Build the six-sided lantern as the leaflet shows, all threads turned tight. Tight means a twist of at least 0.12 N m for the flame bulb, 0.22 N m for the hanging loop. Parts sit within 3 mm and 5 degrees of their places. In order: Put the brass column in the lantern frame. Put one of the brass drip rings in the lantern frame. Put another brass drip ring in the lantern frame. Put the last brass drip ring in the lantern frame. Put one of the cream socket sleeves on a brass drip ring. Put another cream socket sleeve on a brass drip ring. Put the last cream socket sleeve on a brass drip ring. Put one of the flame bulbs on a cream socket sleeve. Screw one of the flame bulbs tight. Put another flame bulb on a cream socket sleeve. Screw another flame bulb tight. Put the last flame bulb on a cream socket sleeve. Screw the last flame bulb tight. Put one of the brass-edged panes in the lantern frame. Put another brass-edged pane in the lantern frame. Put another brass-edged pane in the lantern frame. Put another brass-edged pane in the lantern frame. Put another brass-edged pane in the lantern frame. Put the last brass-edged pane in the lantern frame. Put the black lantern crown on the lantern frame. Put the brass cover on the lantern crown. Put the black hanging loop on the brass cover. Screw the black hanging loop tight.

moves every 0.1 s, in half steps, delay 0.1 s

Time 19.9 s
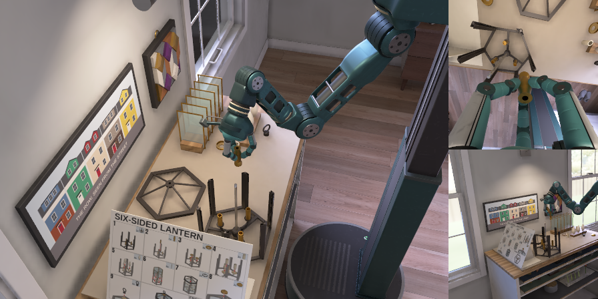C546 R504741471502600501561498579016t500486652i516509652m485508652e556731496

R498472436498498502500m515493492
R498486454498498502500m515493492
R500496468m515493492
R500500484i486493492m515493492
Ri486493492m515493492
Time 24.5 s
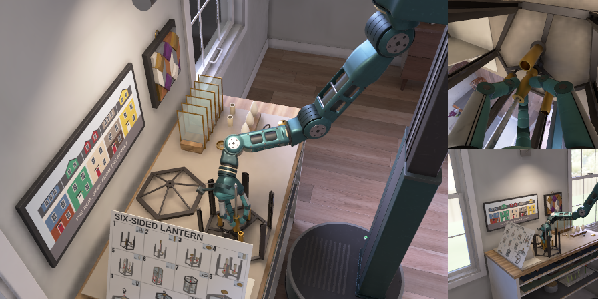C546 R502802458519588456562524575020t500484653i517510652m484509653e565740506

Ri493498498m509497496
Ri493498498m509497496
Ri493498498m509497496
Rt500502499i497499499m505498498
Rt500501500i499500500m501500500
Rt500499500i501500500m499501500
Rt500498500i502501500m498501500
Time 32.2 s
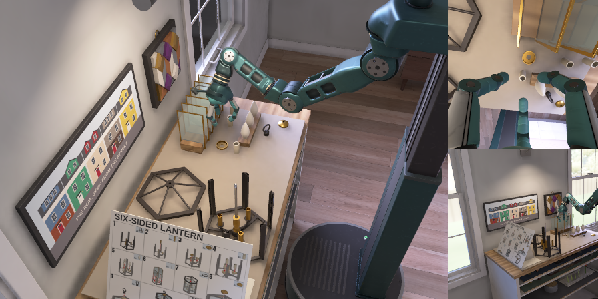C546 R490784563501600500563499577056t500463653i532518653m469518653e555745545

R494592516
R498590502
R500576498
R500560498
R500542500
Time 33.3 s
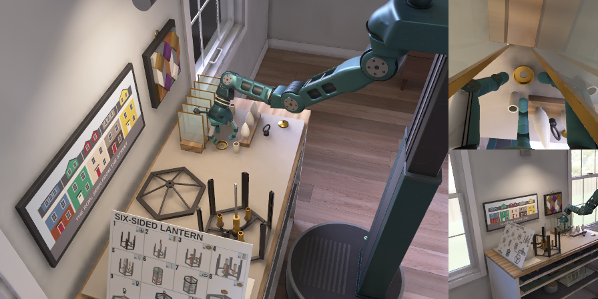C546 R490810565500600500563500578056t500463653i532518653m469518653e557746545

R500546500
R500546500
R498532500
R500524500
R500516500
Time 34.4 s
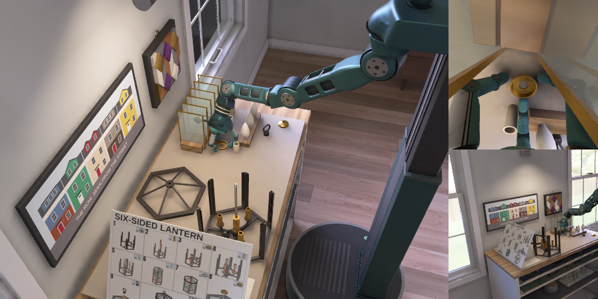C546 R490821565500600500562500578052t500466653i530517653m470517653e554742547

Rt500506500i495497500m506497500
Rt500506500i495497500m506497500
Rt500501499i500500499
Rt500505498i495497498m507496497
Rt500509496i489494495m512493494
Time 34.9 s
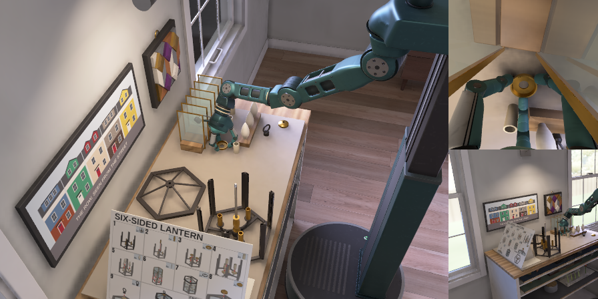C546 R490821565500600500562500578044t500471653i527515653m474515654e554742547

Rt500513496i484491494m516491493
hold
R500484500t500512496
R500458500
R500430500
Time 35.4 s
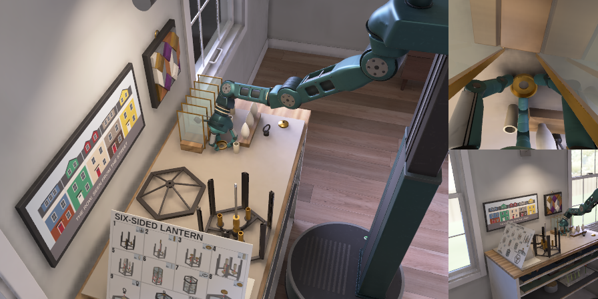C546 R489819565500600500562500578041t500472653i526515652m475515653e556744546

R500406500
R500392500
R500390500
R502394490498498496500
R506402472496498494500
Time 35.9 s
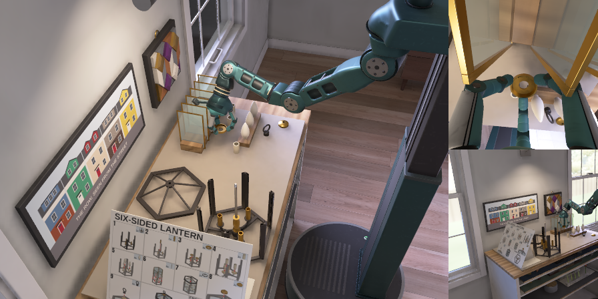C546 R490792565500600500562500578041t500472653i526515652m475515653e556745545

R500420446496494492500
R488444420498490494500
R479460402500486496500
R477470394500486498500
R477474394500486498500
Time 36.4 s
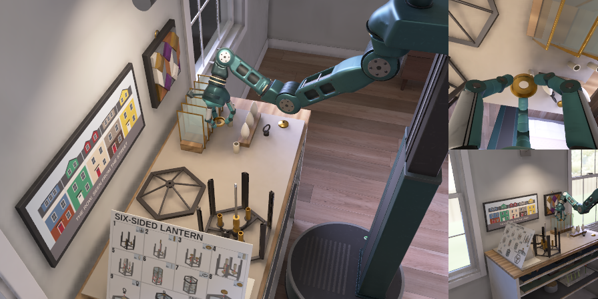C546 R487775546504600499555499583041t500472653i526515652m475515653e549743537

R481476394500486500500
R485476394500486502500
R489478392500486502500
R493480392500486502500
R497482390498486502500
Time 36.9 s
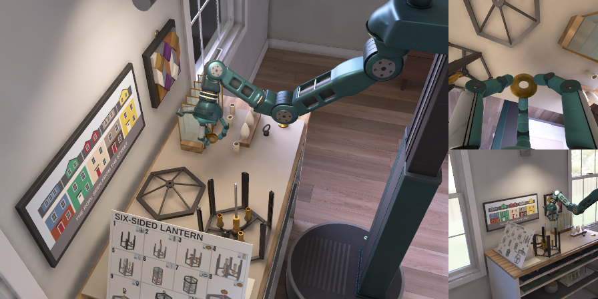C546 R482769517504600500544498590041t500472653i526515652m475515653e544742522

R501484390498486502500
R505486390500488504500
R511488392500488504500
R515490392498488504500
R519496392498488504500
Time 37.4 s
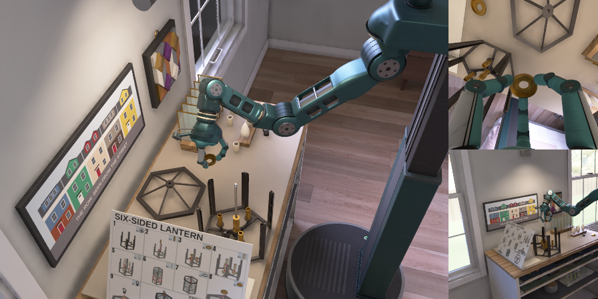C546 R482765487501600500533499595041t500472653i526515652m475515653e544741506

R523504392498490504500
R527526406500492502500
R528554426
R522572454500498498500
R512570480
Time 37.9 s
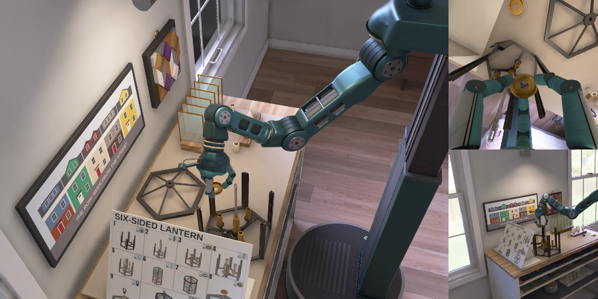C546 R488772462500600500526500597041t500472653i526515652m475515653e550745495

R504558498
R502546502
R500528502
hold
hold
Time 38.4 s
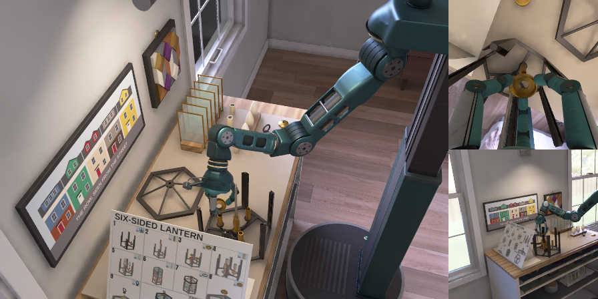C546 R489785461500600500526500597041t500472653i526515652m475515653e553749496

hold
R500500500
R500504500
R502524500
R502542498
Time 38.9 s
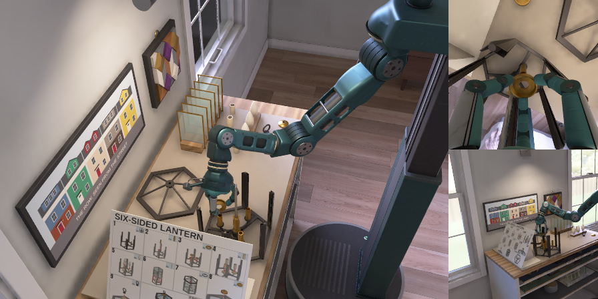C546 R489787461500600500526500597041t500472653i526515652m475515653e554749496

R500544498
R500534500
R500524500498500500500
R500518500i487491494m515493494
R500514502
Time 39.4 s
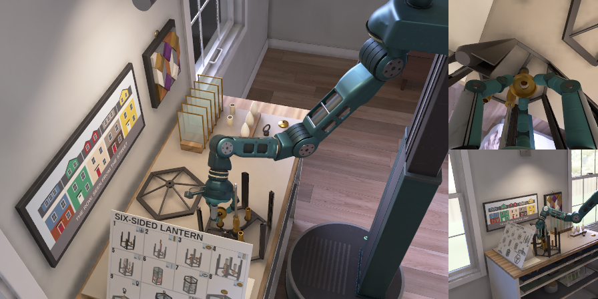C546 R489796461500600499526500597041t500472653i526515652m475515653e556751497

R500510500i487491494m515493494
R500504500i487491494m515493494
Ri487491494m515493494
Ri487491494m515493494
Rt500512495i487491495m515493494
R500502500
R500518500i487491495m515493494
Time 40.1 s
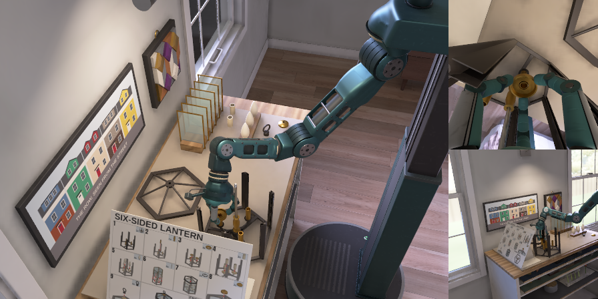C546 R489797461500600499526501597041t500472652i526515652m474515653e556751497

R500536500502500500500i486491494m515493494
R500540500i486491494m515493494
R500536500i486491495m515493495
R502528500i486491495m515493495
R502522502i486491494m515493494
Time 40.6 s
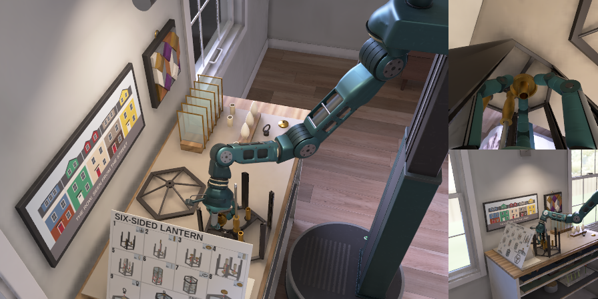C546 R489806461500600500526500597041t500472652i526515652m474515653e557752497

R500514500i486491494m515493494
R500510500i486491494m515493494
Ri487491494m515493494
Ri486491494m515493494
Ri487491494m515493494
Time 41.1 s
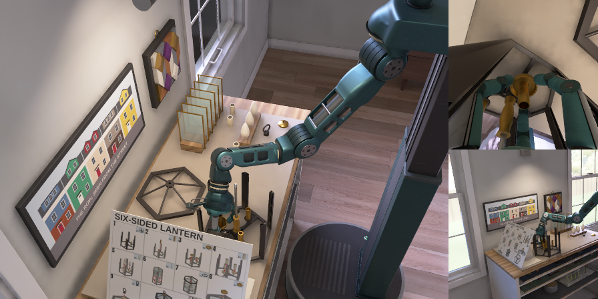C546 R489808461500600500526500597044t500471652i527515652m473515653e557752497

Ri487491494m515493494
Rt500509497i490493496m512495496
Rt500503499i496498499m504498499
Rt500499500i501500500m499500500
Rt500499500m499501500
Rt500498500i501501500m498501500
Rt500498500i502501500m498501500
Rt500496500i504502500m497502500
Rt500496500i503502500
Ri501501500
hold
R500496500
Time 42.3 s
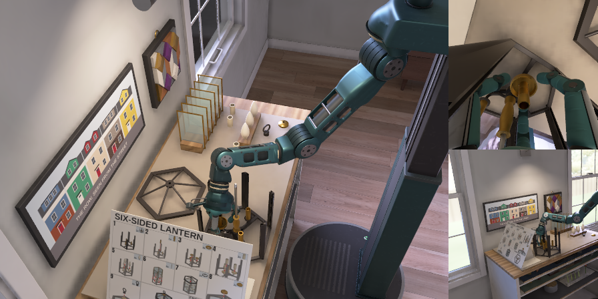C546 R489808461500600500526500597053t500466653i530517653m470518653e557752497

R500474500
R500446500
R500420500
R500404500
R500396500
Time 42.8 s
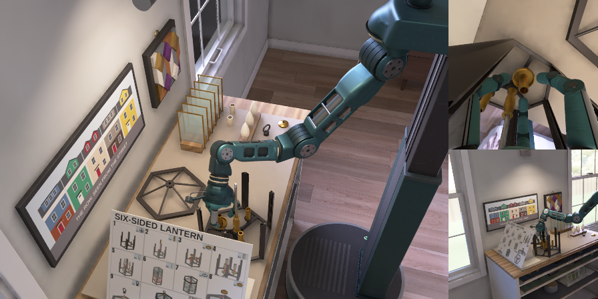C546 R489795461500600500526500597053t500465653i530517652m469518653e555751497

R498394502
R492396508500504498500
R484400520500510498500
R478416546500518496500
R474436572502526494500
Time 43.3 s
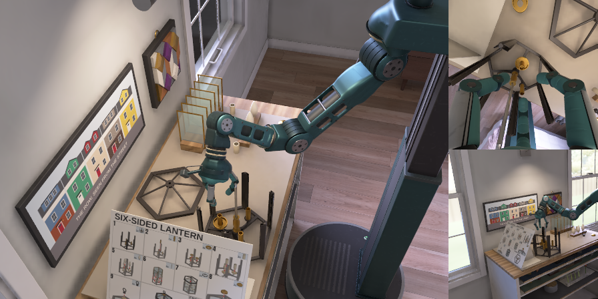C546 R487768464500600500530500595053t500465653i530517652m469518653e546742497

R475456590504530494500
R477470600506530492500
R481478604504528492500
R483480604504528494500
R487484602504530494500
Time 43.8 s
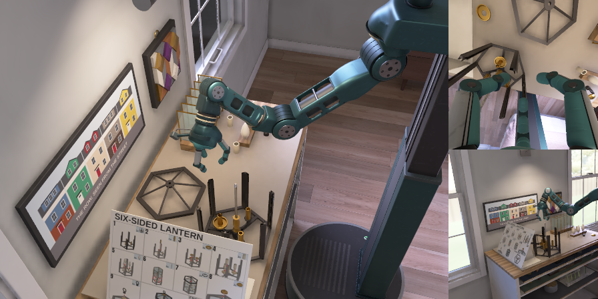C546 R482758490507600502555495584053t500465653i530517652m469518653e541737509

R489484604504530494500
R493484604502528496500
R495484606502528498500
R499482604504530498500
R501482604504530498500
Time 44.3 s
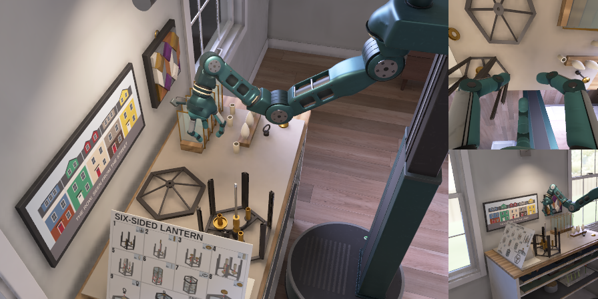C546 R481753518511599501575491565053t500465653i530517652m469518653e539734524

R505482604502528498500
R509482604502528498500
R513480604502528500500
R517482602502528500500
R521482596502528500500
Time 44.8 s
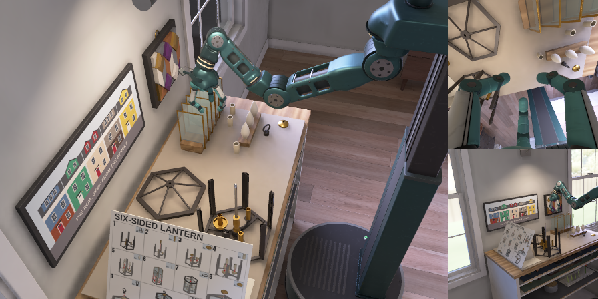C546 R484748546513599499590489543053t500465653i530517652m469518653e541731539

R519484584502524500500
R512490550502514500500
R504498518
R500500500
hold
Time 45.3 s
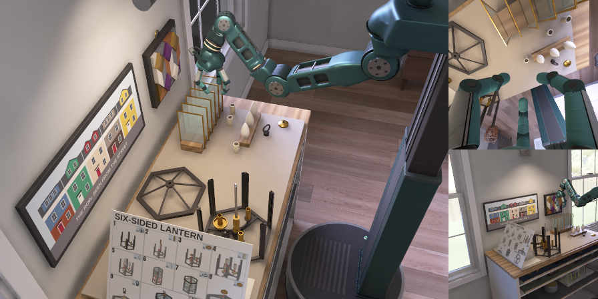C546 R488746561513599498595488529053t500465653i530517652m469518653e542729545

hold
hold
B499500502
B496500507
B492500516
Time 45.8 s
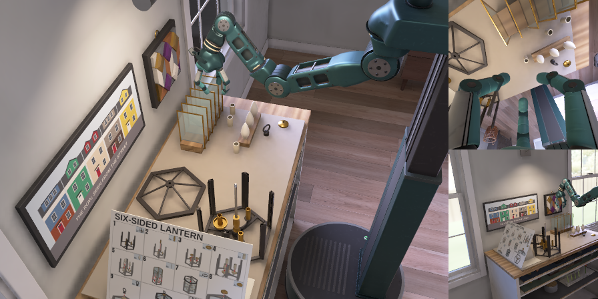C546 R487746560513599498595488530053t500465653i530517652m469518653e543729544

B488500525
B485500534
R502498496 B481499542
B478499549
B475499554
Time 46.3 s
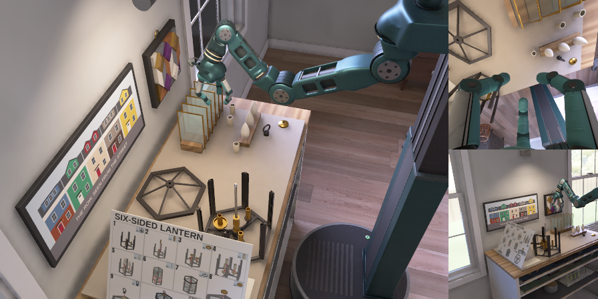C546 R490746537513599500589488543053t500465653i530517652m469518653e547729530

R502498500 B472499560
R502498498 B469498567
B467498573
B466498576
B465497578
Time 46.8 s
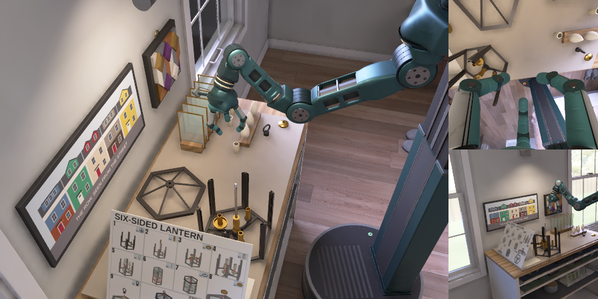C546 R502746502513599503577488562053t500465653i530517652m469518653e560729505

B463497582
B463497581
B463497581
B463497581
B464497579
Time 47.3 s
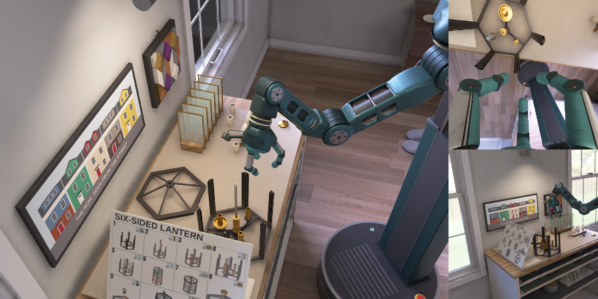C546 R529746460511599507555488583053t500465653i530517652m469518653e584729481

B466497576
B467497573
B469497567
B472498561
B474498555
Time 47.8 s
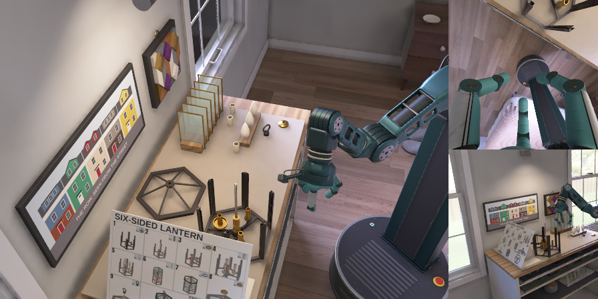C546 R564745432509599510530488595053t500465653i530517652m469518653e610729468

B477498549
B481498543
R498500502 B485499534
R496502500 B488499527
R496502500 B492499519
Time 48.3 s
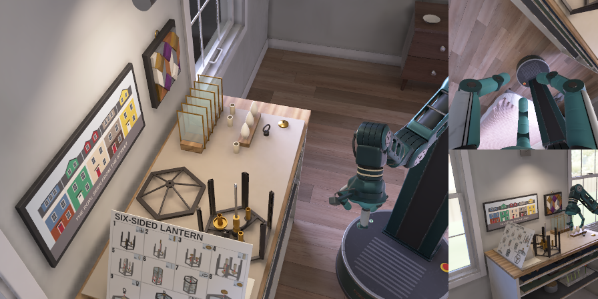C546 R588745421507599511514488598053t500465653i530517652m469518653e626729464

B496499512
R496500502 B501499506
B510499506
B521499510
R496504494 B531500518
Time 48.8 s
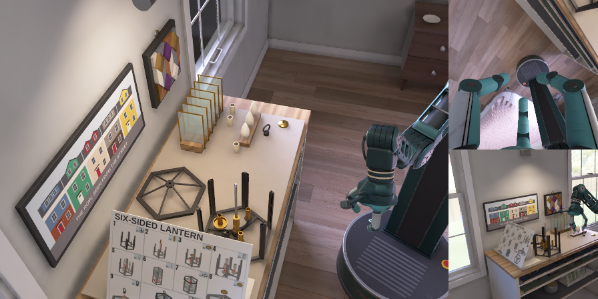C546 R589745419506599511512489599053t500465653i530517652m469518653e624729461

B540500526
B548501527
R500502494 B556501529
B562502531
B565503532
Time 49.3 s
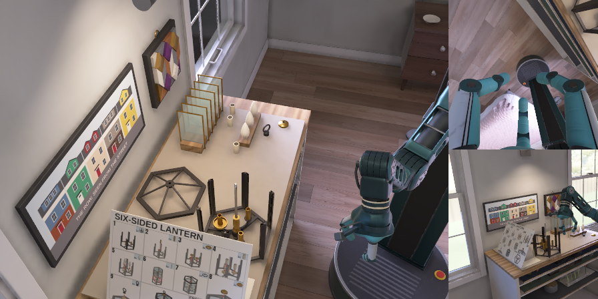C546 R581745392506599511505488599053t500465653i530517652m469518653e613729434

B567503532
B568503530
B566503528
R502500500 B563503527
B558503523
